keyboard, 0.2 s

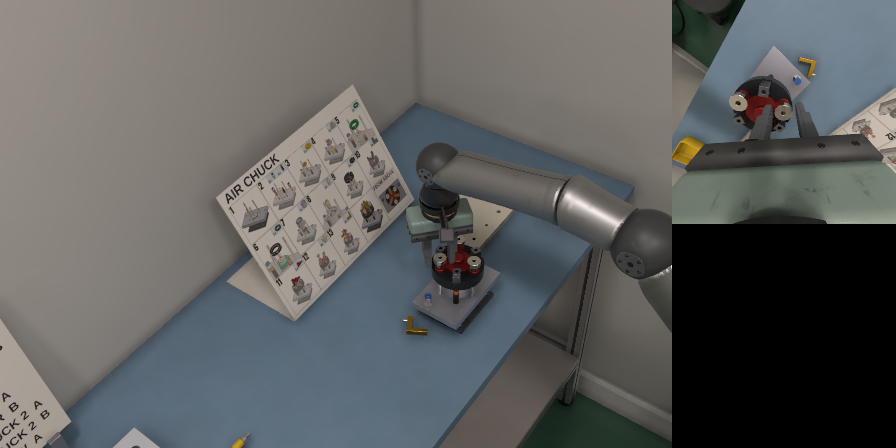R 91 1103 1024, 0 100 0, -99 0 -14, 32. Base. Camera 1256, -6 70 71, 100 9 0

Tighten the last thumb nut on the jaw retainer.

> q15
